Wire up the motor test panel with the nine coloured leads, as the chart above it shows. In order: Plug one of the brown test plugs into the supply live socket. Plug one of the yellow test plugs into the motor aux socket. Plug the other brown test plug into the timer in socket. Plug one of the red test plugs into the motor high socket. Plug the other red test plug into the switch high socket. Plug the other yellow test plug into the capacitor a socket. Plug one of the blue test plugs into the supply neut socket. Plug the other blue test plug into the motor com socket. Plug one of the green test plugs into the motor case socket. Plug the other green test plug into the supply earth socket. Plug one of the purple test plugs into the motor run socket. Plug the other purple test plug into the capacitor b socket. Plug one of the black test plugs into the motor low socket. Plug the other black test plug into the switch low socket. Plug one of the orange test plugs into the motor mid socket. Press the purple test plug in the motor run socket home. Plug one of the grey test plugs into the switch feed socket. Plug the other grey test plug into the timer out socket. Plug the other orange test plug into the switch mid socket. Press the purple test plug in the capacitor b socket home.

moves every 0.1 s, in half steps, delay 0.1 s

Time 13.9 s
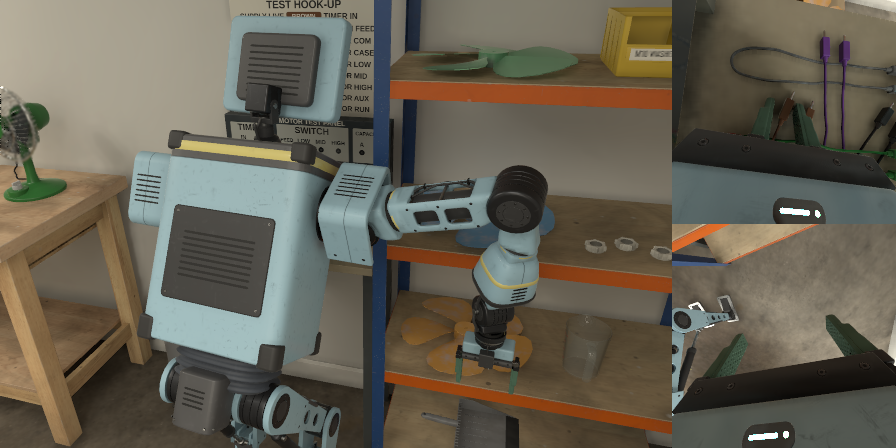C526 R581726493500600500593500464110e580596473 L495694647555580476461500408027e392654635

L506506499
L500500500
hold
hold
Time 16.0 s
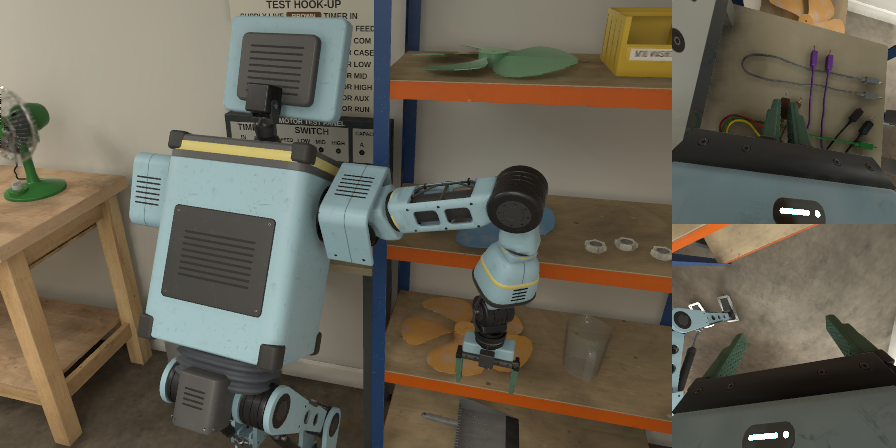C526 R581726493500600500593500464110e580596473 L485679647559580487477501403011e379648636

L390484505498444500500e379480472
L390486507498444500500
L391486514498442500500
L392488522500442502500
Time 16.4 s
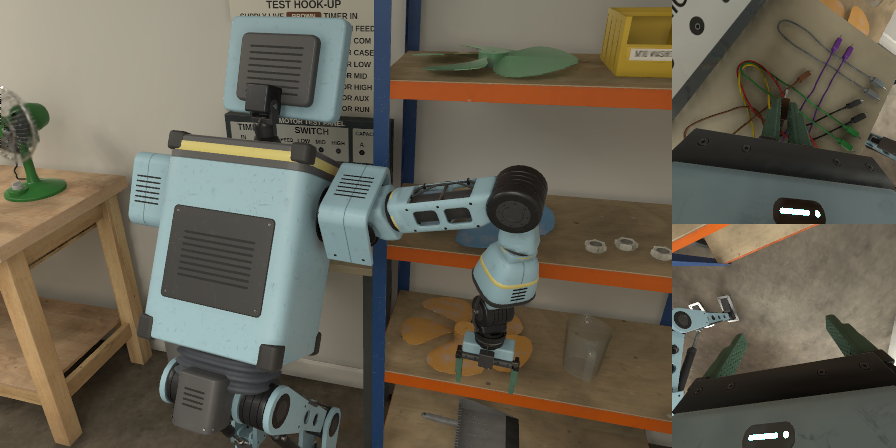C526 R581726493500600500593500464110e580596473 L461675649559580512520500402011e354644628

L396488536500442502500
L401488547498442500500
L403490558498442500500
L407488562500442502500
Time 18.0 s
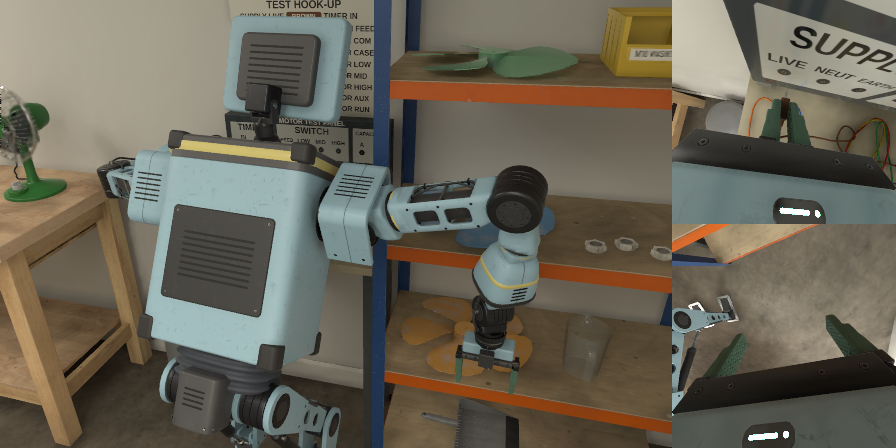C526 R581726493500600500593500464110e580596473 L411671685517580558596500472011e335636615

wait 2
L500500502
L497498504502500500500
L496494503504500501500
L496494503504500499500
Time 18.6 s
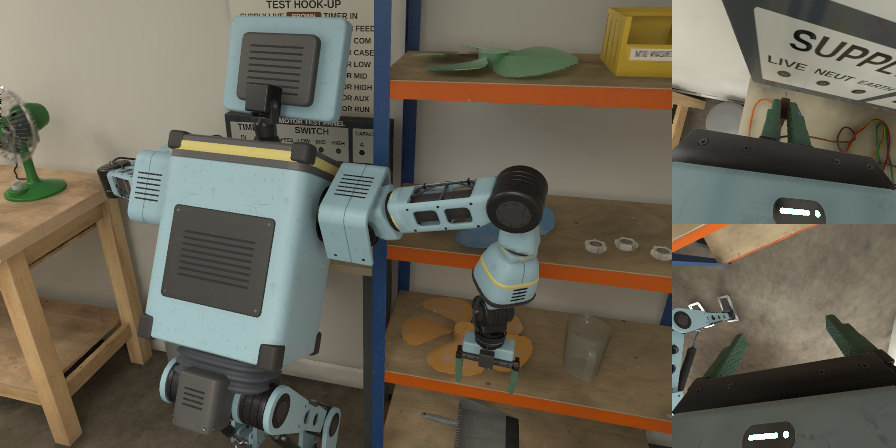C526 R581726493500600500593500464110e580596473 L410671686517579559596500472011e335636615

L496494503504500499500
L496494503
L497494504504500499500
L497494506
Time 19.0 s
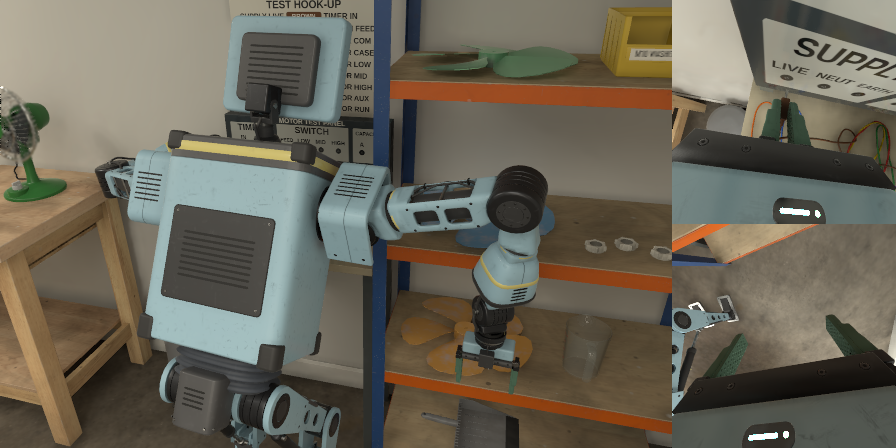C526 R581726493500600500593500464110e580596473 L409670687518577561596500472011e334636614

L497496506
L499498508502500500500
L503500510
L503500510
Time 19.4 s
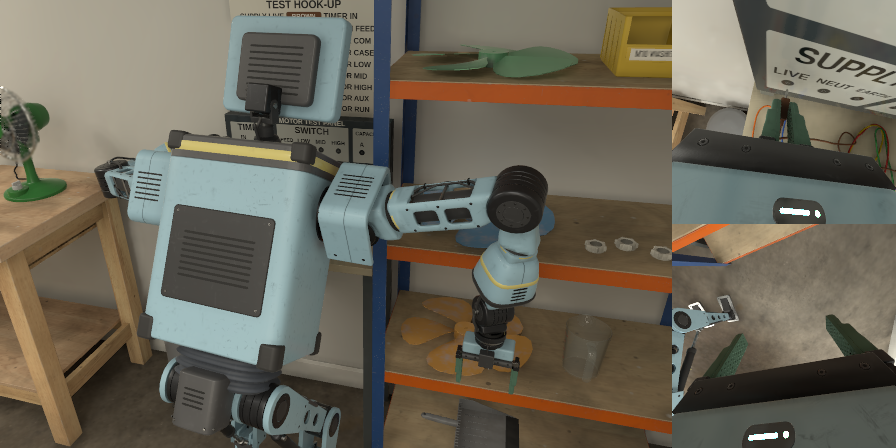C526 R581726493500600500593500464110e580596473 L409669689518576562596500472011e334636615

L503500510
L503500508
L503500510
L503500510
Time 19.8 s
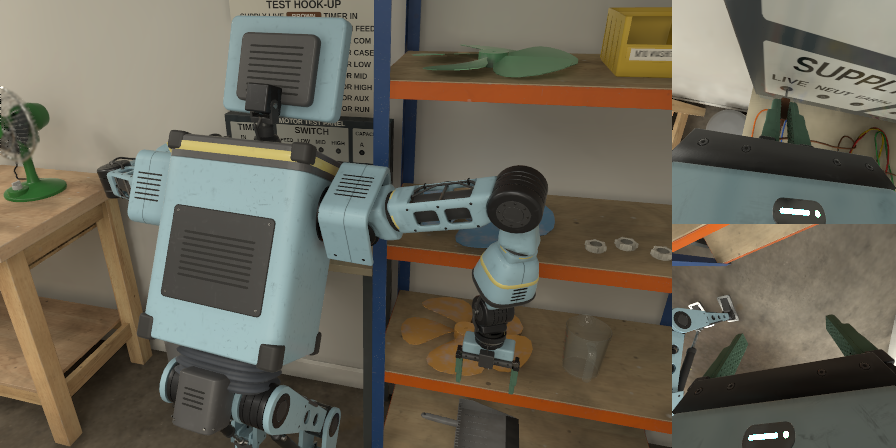C526 R581726493500600500593500464110e580596473 L410669690518577562596500472011e335637616

L505500511
L507498511
L506498513
L506498515e505496507
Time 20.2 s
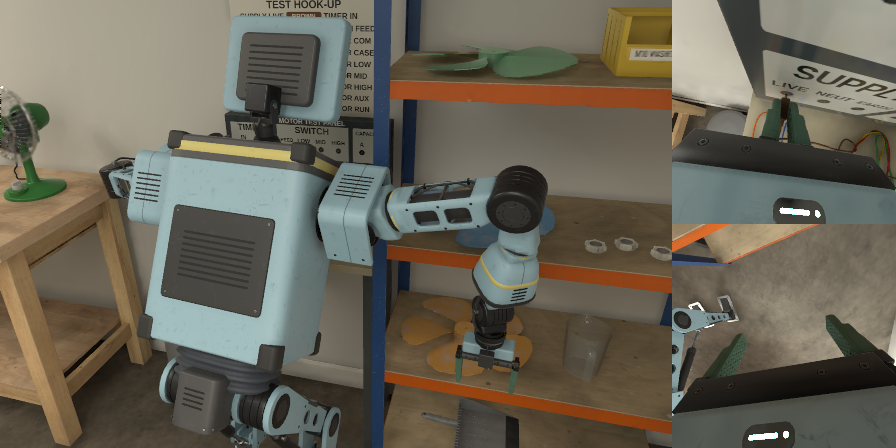C526 R581726493500600500593500464110e580596473 L410669692517577561596500472011e337637617

L506498515
L508498517
L508500519
hold
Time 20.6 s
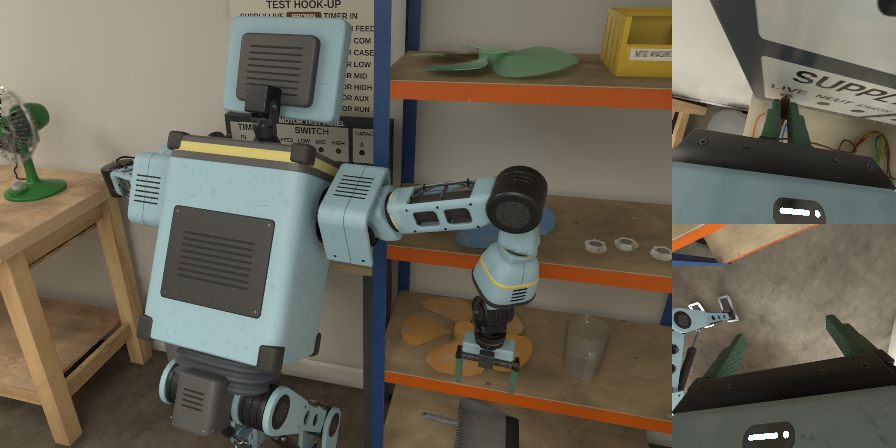C526 R581726493500600500593500464110e580596473 L410669692517578561596501472011e337637618

L502502502500500500500
L502500498500500500500
hold
L502500498
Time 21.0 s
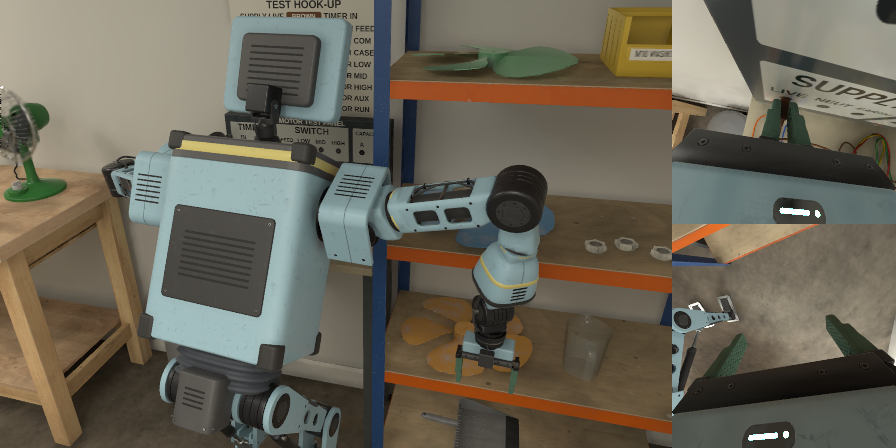C526 R581726493500600500593500464110e580596473 L411669693517577561596501473011e337637618

hold
hold
L503498496502502498500
hold
hold
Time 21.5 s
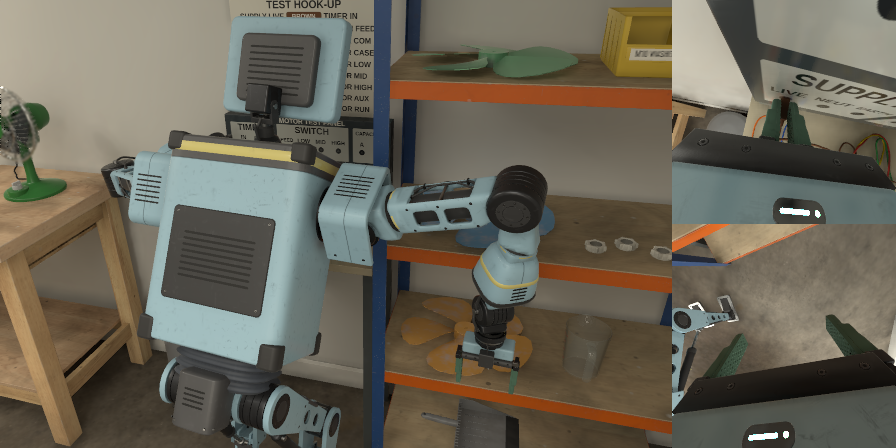C526 R581726493500600500593500464110e580596473 L411669693517576562596500472011e337637617

hold
hold
L503498496498500500513
L501496494
L496480483
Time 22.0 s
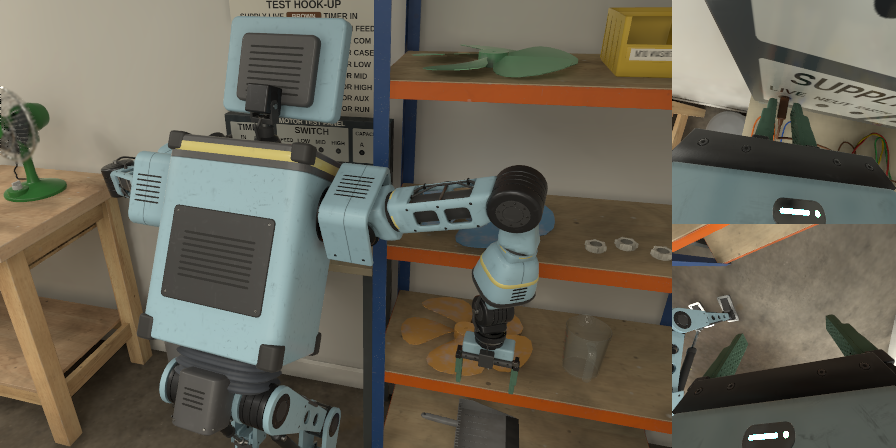C526 R581726493500600500593500464110e580596473 L411669692517577561596500472024e337637617

L490464468
L485444448
L481434431500504500500
L481456417500520500500
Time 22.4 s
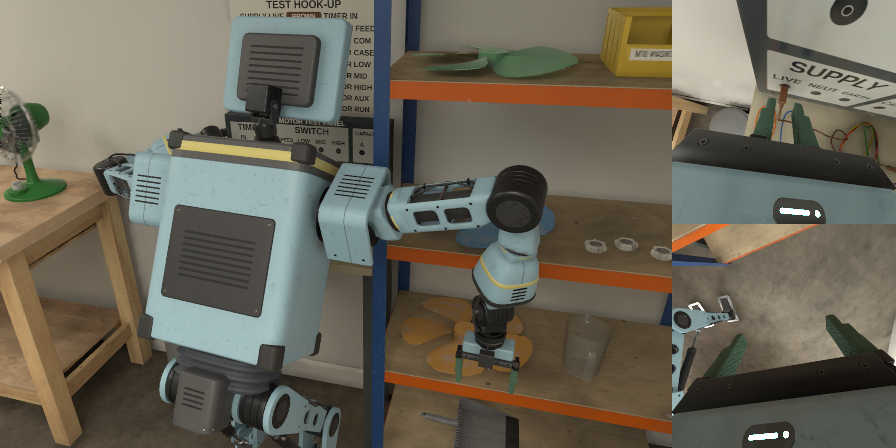C526 R581726493500600500593500464110e580596473 L408658682518577562596500471024e331632613

L486488411500538498500
L496508425500558498500
L505516444500572500500
L512516455500576498500
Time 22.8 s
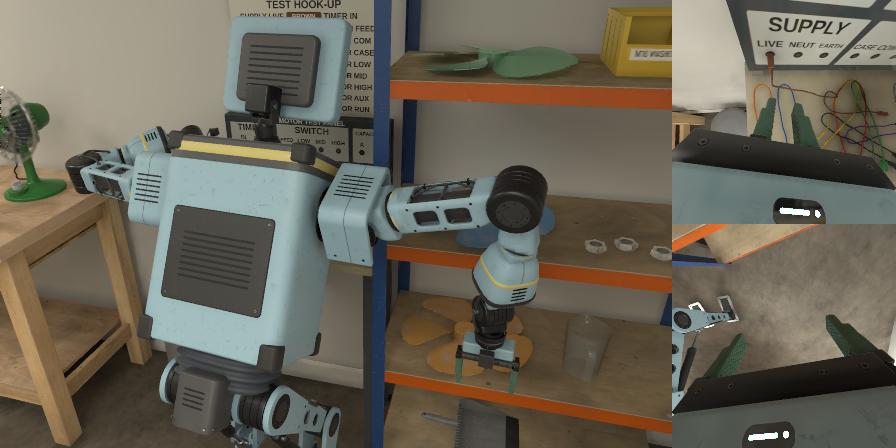C526 R581726493500600500593500464110e580596473 L407658666540576550578501437024e320624597

L512516459500572498500
L510516459500572498500
L510516459500574498500
L510516457500574498500
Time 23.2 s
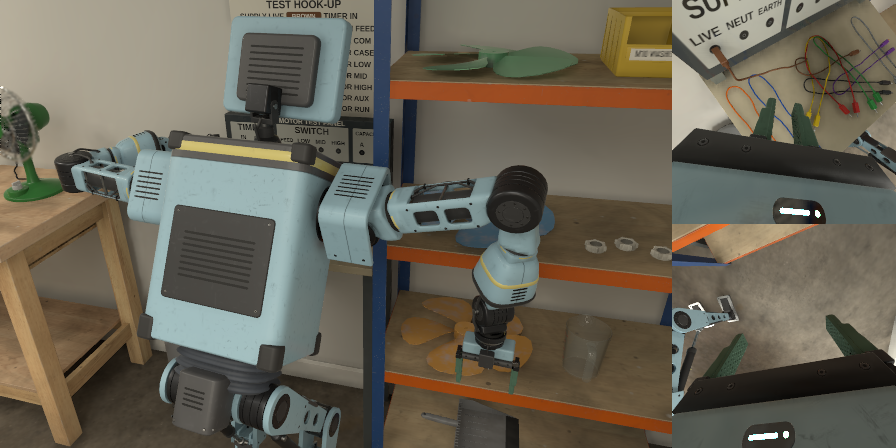C526 R581726493500600500593500464110e580596473 L409662656563576518527500404024e318622593

L512518453500578498500
L513518451498584500500
L511518451498586500500
L511518447500586498500e535532553
